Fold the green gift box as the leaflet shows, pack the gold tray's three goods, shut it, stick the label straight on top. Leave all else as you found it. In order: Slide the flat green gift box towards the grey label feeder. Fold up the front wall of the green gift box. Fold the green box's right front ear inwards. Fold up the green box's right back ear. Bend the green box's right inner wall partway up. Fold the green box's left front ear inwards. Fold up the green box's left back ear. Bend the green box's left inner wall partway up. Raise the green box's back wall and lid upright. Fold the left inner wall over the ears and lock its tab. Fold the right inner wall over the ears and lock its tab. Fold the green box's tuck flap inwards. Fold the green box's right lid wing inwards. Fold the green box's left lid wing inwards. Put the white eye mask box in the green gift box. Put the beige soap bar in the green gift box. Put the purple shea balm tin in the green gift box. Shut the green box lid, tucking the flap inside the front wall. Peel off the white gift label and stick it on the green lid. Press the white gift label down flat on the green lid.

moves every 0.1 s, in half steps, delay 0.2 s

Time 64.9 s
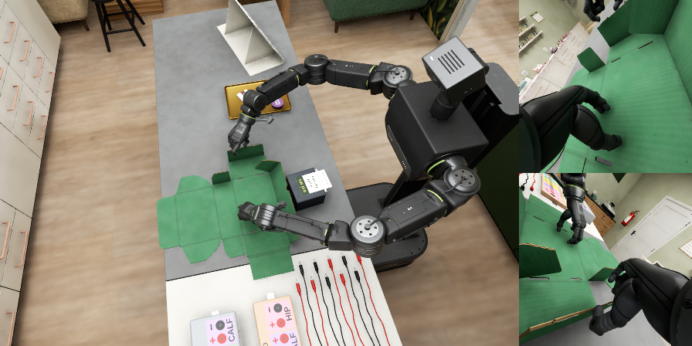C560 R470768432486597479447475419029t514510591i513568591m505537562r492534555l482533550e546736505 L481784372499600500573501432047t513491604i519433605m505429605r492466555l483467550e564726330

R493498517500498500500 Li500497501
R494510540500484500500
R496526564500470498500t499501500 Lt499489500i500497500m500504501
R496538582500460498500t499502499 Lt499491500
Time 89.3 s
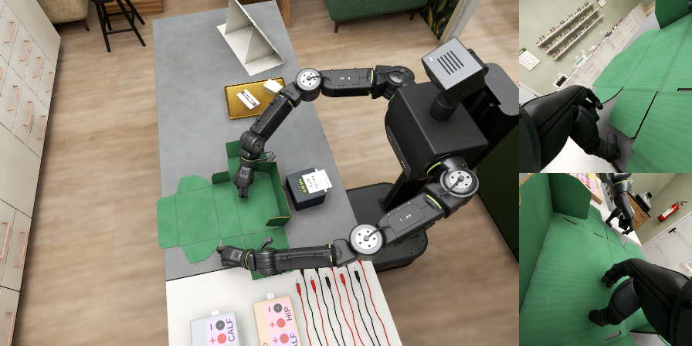C560 R477785400500600500461499408048t512507604i520569605m505567604r492534554l482533549e535724473 L462786335474596509591527470029t513489590i513432591m505463562r492466555l482467550e566737330

hold
Lt501500500
hold
Lt502500500
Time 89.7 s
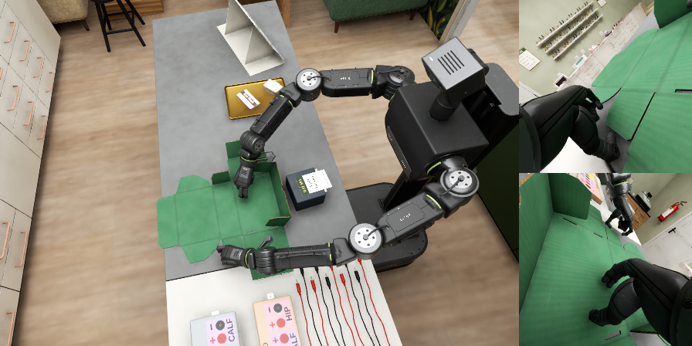C560 R477785400500600500461499408048t512507604i519569605m505567605r492534554l482533549e535724473 L462787337474596508591527470029t512489590i513432591m505463562r492466555l482467550e566737331

hold
hold
L497504504t503501500
hold
hold
L497506506
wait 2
L497502506t504501500
L497496506
L497488508
L497480508
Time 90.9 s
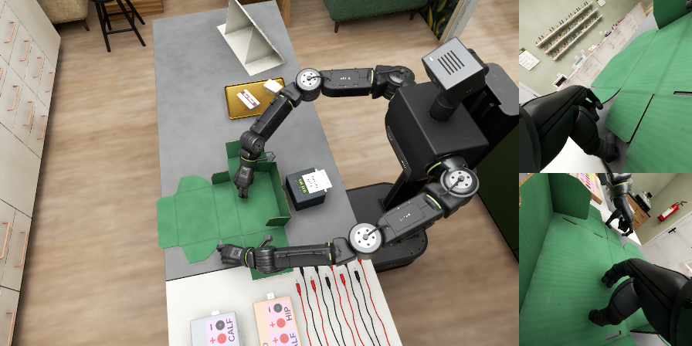C560 R477785400500600500461499408048t512507604i519569605m505567605r492534554l482533549e535724473 L462787337474596508591527470029t512489590i513432591m505463562r492466555l482467550e566737331

L497472510t505500500
L497468510t505500500
L496464512
L496464514t505500500
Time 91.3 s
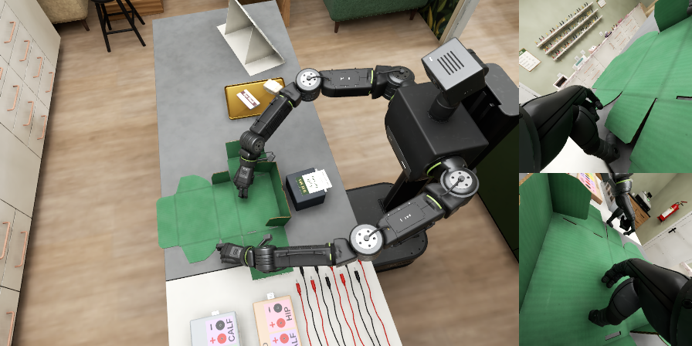C560 R477785400500600500461500408048t512507604i519569605m505567604r492534554l482533549e535724473 L462784337474596508591527470029t512490591i513432591m505463562r492466555l482467550e566735329

L496470514t505500500
hold
hold
hold
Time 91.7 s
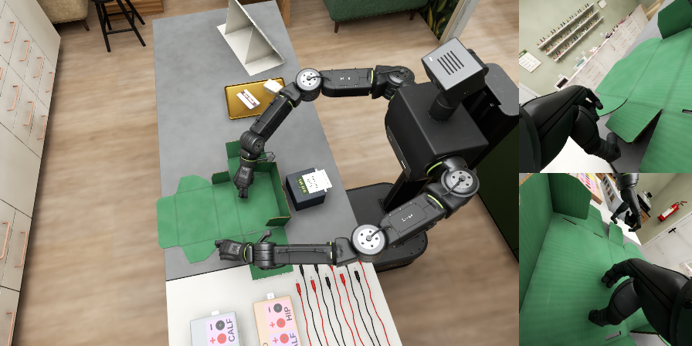C560 R477785400500600500461500408048t512507604i520569605m505567604r492534554l482533549e535724473 L462779339474596508591528470029t513490591i513432591m505463562r492466555l482467550e566732328

Lt503499500
hold
hold
L503522492
L507542483t502499499
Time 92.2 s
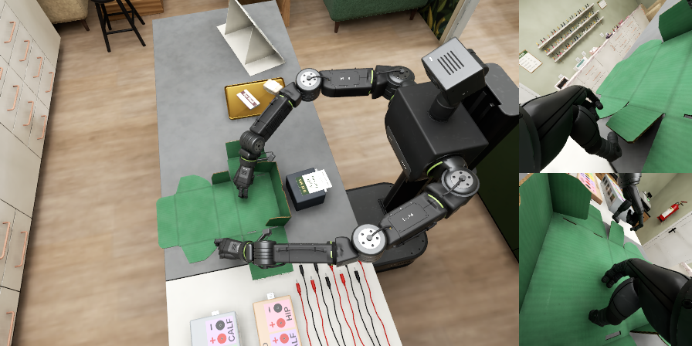C560 R477785400500600500461500408048t512507604i520569605m505567604r492534554l482533549e535724473 L462777339474596508591527470029t514489591i513432591m505463562r492466555l482467550e566731328

L507558481
L504558486
L501544494t500501500
L498524500
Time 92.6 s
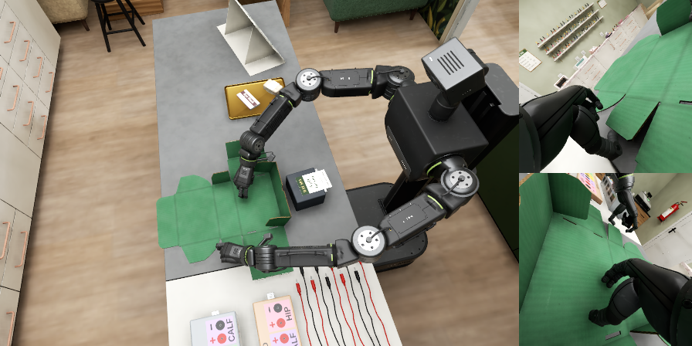C560 R477785400500600500461499408048t512507604i520569605m505567604r492534554l482533549e535724473 L462783337474596509591527470028t515488590i513432591m505463562r492466555l482467550e567734328

L496510514t499501500
L494502527t498501500
L490494537498502500500
L490482537496504501500t499501500
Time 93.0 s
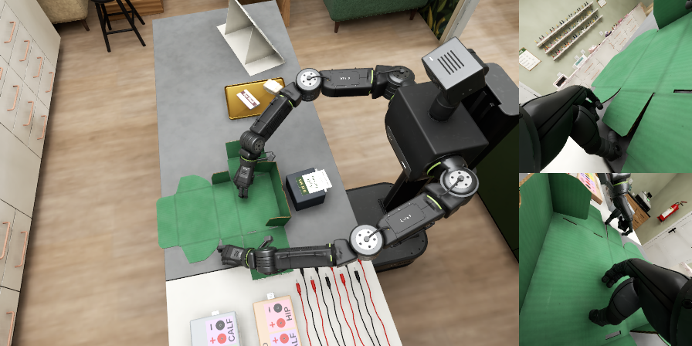C560 R477785400500600500461499408048t512508604i520570605m505567605r492534554l482533549e535724473 L463787337474596508591527470028t514489590i513432591m505463562r492466555l482467550e566737330

L493464535485510504500
L494452540479516507500
L492448551470522510500t502499500e495452495
L490452563464526511500
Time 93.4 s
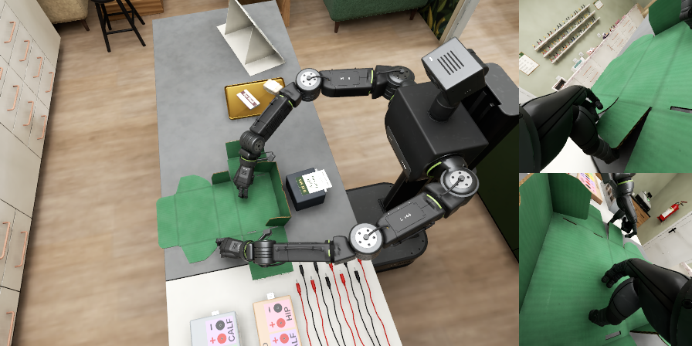C560 R477785400500600500461500408048t512507604i519569605m505567604r492534554l482533549e535724473 L462783342473596505590527466030t511490591i513432591m505463562r492466555l482467550e566735330

L489460575461528514500t503499500
L490472581461528516500t503499500
L487486583470522514500
L485500585478516509500
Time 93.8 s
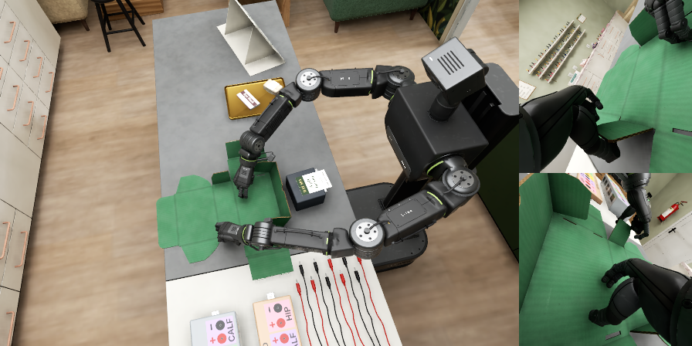C560 R477785400500600500461499408048t512507604i520569605m505567604r492534554l482533549e535724473 L460776351467594491582525449029t512489591i513432591m505463562r492466555l482467550e565728330

L484518580
L485534575
L488552565498500502500
L490560553
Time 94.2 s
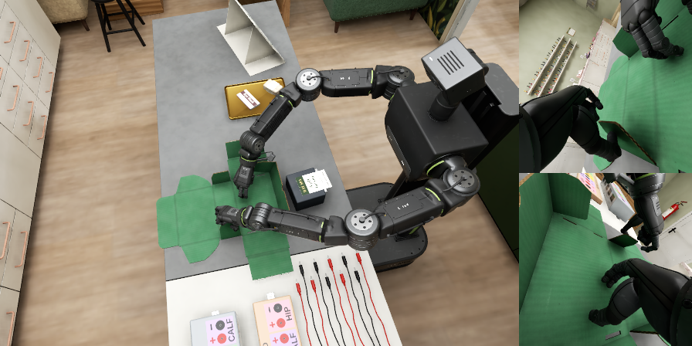C560 R477785400500600500461499408048t512507604i520569605m505567604r492534554l482533549e535724473 L458775364461590484576522439029t514489591i513432591m505463562r492466555l482467550e562726336

L493548535t500500499
L495530517
L497514506
Lt500501500
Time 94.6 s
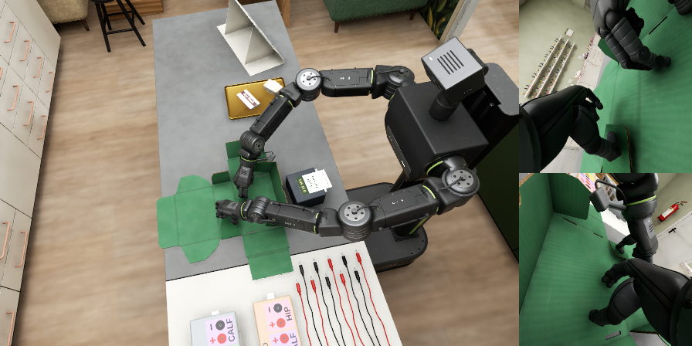C560 R477785400500600500461499408048t512507604i520569605m505567604r492534554l482533549e535724473 L456783372460590483576522439028t514488590i513432591m505463562r492466555l482467550e560730344

hold
hold
L504478486e503480478
L508454473t500502500e510460459
L514430458502502498500e515446442
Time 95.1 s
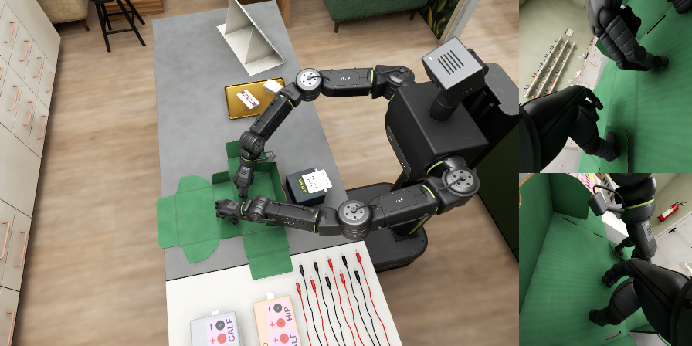C560 R477785400500600500461499408048t512507604i520569605m505567604r492534554l482533549e535724473 L456784372460590483576522439028t513488590i513432591m505463562r492466555l482467550e559731345

L524422449505504497500
L538420433510508487500
L553422417515512480500t500499500
L565444403521512479500
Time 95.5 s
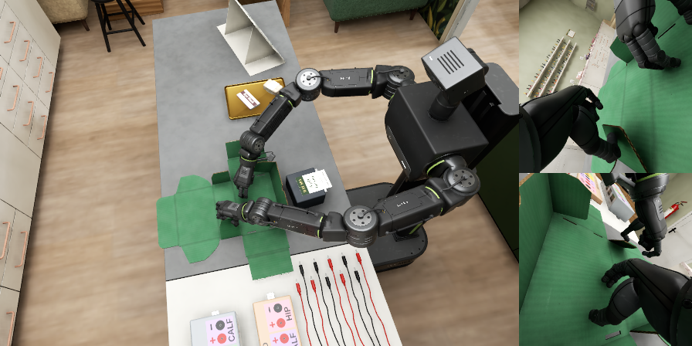C560 R477785400500600500461499408048t512507604i520569605m505567604r492534554l482533549e535724473 L459774366461591484576522439030t513490591i513432591m505463562r492466555l482467550e561724337

L575474394523508481500
L582506389523502483500
L584528385522496485500e581522405
L586540384522494487500e580526413
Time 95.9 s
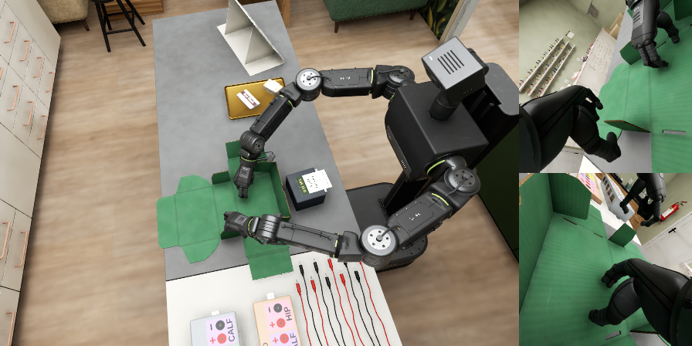C560 R477785400500600500461499408048t512507604i520569605m505567604r492534554l482533549e535724473 L469766351470595496575521437029t513489591i513432591m505463562r492466555l482467550e569722322

L586546384522492487500e587532422
L586550384520492487500e581536433
L582554389520494489500e577532445
L562564414515496492500e554538466
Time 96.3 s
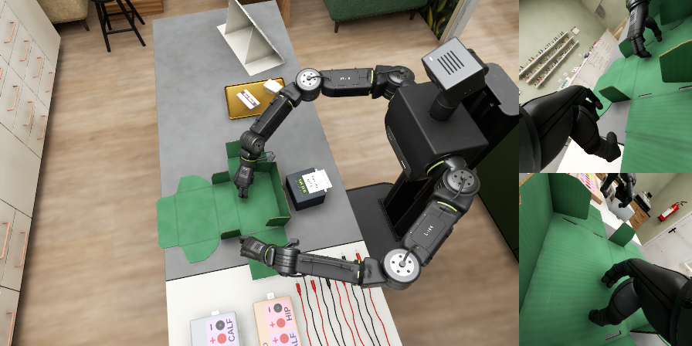C560 R477785400500600500461499408048t512507604i520569605m505567604r492534554l482533549e535724473 L483771334476597506578523443029t513489591i513432591m505463562r492466555l482467550e582725308

L539572445e531538484
L518570476505498497500
L505562493
L500542500
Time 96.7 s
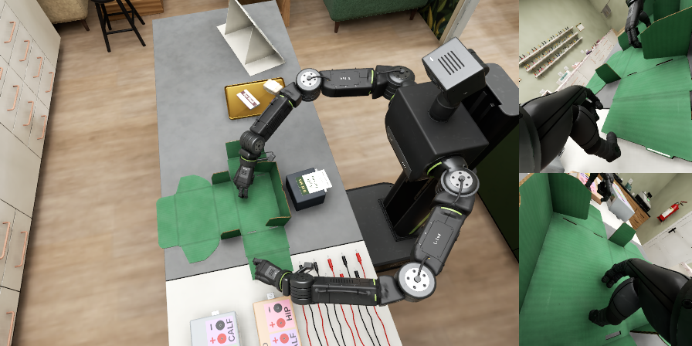C560 R477785400500600500461499408048t512507604i519569605m505567604r492534554l482533549e535724473 L493781321479597514581525446029t513489591i513432591m505463562r492466555l482467550e592731301

L499524504
L497510508
L496506514
L496504514
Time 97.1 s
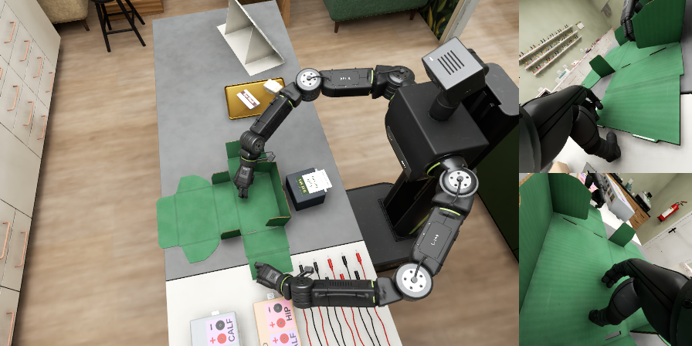C560 R477785400500600500461499408048t512507604i519569605m505567605r492534554l482533549e535724473 L494787320480597514581525447029t513489591i513432591m505463562r492466555l482467550e592735301

hold
hold
L497504504
Lt502501500
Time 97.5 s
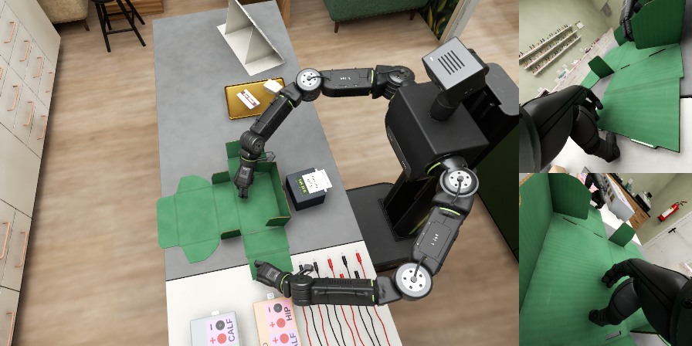C560 R477785400500600500461499408048t512507604i519569605m505567604r492534554l482533549e535724473 L493787322480597514581524447028t512489591i513432591m505463562r492466555l482467550e591735302

hold
L497504504
L497504506
L497504510t502501500
L496504512
L496504512
L496504512
hold
